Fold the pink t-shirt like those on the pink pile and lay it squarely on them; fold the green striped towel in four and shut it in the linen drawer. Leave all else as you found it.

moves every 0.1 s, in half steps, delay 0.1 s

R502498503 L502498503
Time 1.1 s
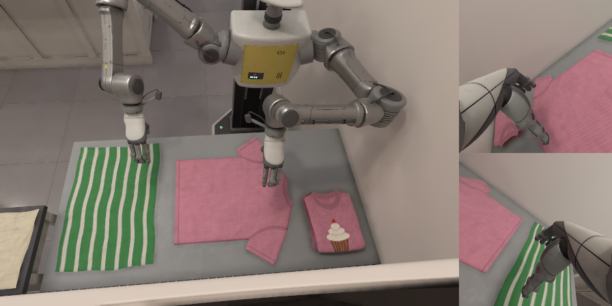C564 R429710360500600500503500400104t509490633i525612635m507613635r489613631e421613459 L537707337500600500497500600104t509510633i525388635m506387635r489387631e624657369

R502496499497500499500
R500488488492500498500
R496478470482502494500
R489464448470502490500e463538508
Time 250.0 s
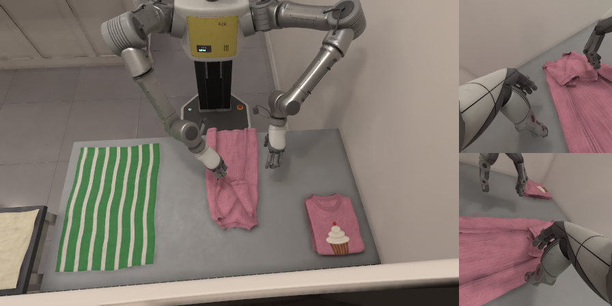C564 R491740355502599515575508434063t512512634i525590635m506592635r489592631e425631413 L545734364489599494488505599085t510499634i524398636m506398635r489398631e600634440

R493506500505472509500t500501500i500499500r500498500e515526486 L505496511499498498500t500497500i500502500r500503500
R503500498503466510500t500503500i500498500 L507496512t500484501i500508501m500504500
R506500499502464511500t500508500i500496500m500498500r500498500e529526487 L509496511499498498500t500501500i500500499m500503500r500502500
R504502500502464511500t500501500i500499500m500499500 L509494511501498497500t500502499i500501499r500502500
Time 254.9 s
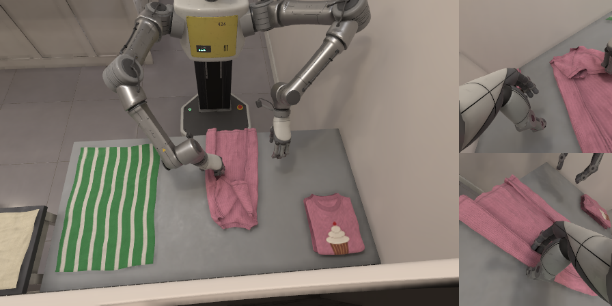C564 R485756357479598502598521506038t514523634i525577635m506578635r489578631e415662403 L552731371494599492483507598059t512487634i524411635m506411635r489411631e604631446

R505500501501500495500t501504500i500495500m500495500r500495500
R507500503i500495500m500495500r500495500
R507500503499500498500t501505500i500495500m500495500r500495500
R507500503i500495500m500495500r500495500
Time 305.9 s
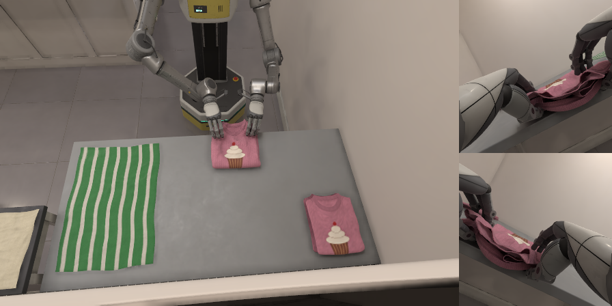C564 R496755401522573436503434425041t514521634i524577635m506579635r489576631e409695475 L530755404484573433497567574010t516464635i525438636m506437636r489442631e569761533

Ri500499500m500499500r500499500 Lt501494500i500506500m500505500r500505500
Rt501509500 Lt501496499i500508498m500506499
Rt501509499i500498500m500499500r500498500 Lt501497499i500508498m500507499
Rt501510499i500498500m500498500 Li499504499m500507499r500502499
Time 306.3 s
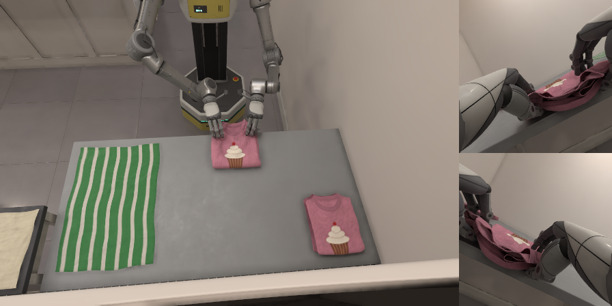C564 R496755401522574436503434425040t514521634i524576635m506578635r489575631e409695475 L530755404484573433497567574006t516464636i526442637m506441636r489447632e569761533

Rt501510499i500498500r500498500 Lm500507499
Rt501510499 Lt503479494i497510496m500506496
Rt501510499i500499500m500499500 Lt504465487i496517493m499509494
Rt501511499i500499500r500499500 Lt506456481i495521490m499512493
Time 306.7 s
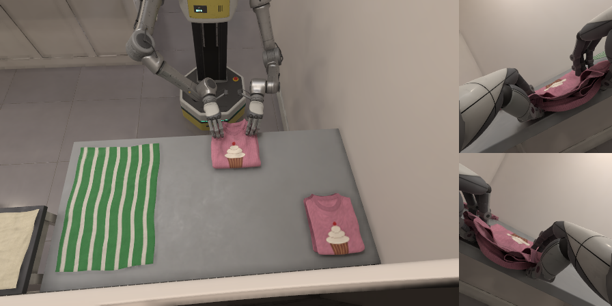C564 R496755401522574436504434425037t514522634i524574635m506576635r489573631e409695475 L530755404484573433497567574005t516466636i525446636m507444637r489448631e569761533

Ri500499500m500499500 Lt506457481
Ri500499500m500499500r500499500 Lt506457481
Rt501511498i500498500m500498500r500498500 Lt506458481
Rt501512498 Lt506458480i494523489
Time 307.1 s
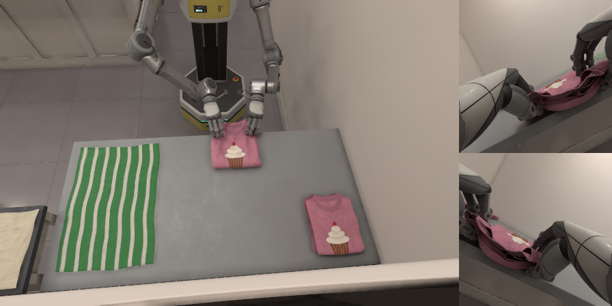C564 R496755401522574436504434425035t514522635i524572635m506574635r489571631e409695475 L530755404484573433497567574003t516463636i525445636m510443637r489448631e569761533

Rt501512498 Lt506458481m496515493
Lt506458480
Rr500499500 Lt506458480m495515492
Lt506458480
Lt506458480m497516492
Rm500499500 Lt506458480
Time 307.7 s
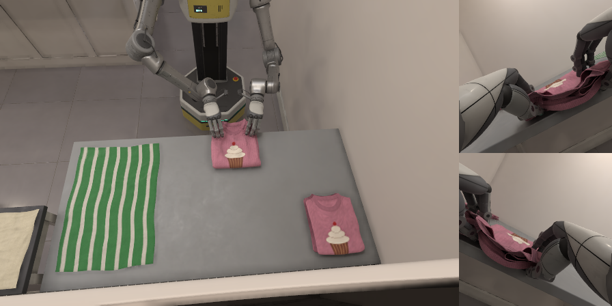C564 R496755401522574436504434425034t514522634i524571635m506574635r489570631e409695475 L530755404484573433497567574003t516463636i527445636m504442637r489448631e569761533

L500500500t506458480
Ri500499500 Lt506458480
L500500500t506458480
Lt506458480
Lt506458480
Rt501512499 Lt506458480
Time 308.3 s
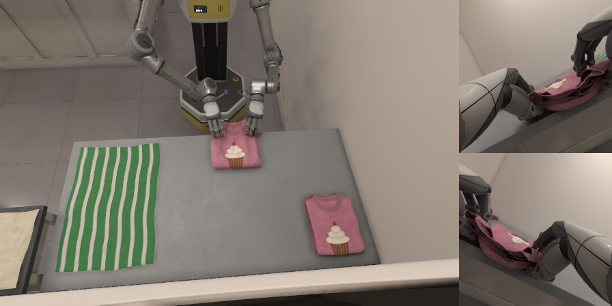C564 R496755401522574436504434425033t514522634i524570635m506573635r489570631e409695475 L530755403484573433497567574002t516463636i526445636m510443638r489448631e569761533

R501496497t501512498 L500498500t506458480
R500490500t501513498 L500496500t506458480
R500486500t501513498i500499500m500499500r500499500 L501492502t506458480
R500482500t501513498 L499490503t506458480
Rt500508499i500498500m500498500r500498500 L499488503t506458480
